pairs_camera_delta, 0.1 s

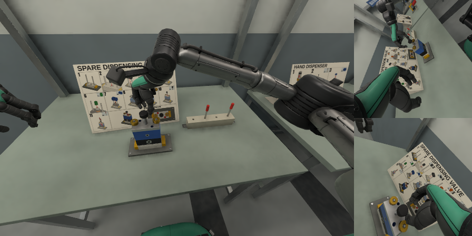R -109 -35 414, -3 72 69, -69 -51 51, 34, tips 15 22 124, 23 71 125, 6 69 125, -10 40 66, -21 40 59. L -401 16 299, -17 52 84, -87 32 -38, 39, tips 16 -20 124, 24 -74 126, 6 -74 125, -10 -40 66, -22 -39 59. Base. Head -8 35. Camera 454, 2 -72 -69

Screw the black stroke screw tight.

R: position x=-24 y=+14 z=-16 rotation rx=+0.4 ry=+0.2 rz=+0.0 grip=+1 thumb thumb_x=+0 thumb_y=+0 thumb_z=+0 index index_x=+0 index_y=+0 index_z=+0 middle middle_x=+0 middle_y=+2 middle_z=+0 ring ring_x=+0 ring_y=+0 ring_z=+0 little little_x=+0 little_y=+0 little_z=+0 | L: position x=-2 y=+1 z=+0 rotation rx=+0.0 ry=+0.1 rz=-0.1 grip=-1 middle middle_x=+0 middle_y=+0 middle_z=+0 little little_x=+0 little_y=+1 little_z=+0 | base forward=+0 left=+1 turn_left=+0.0
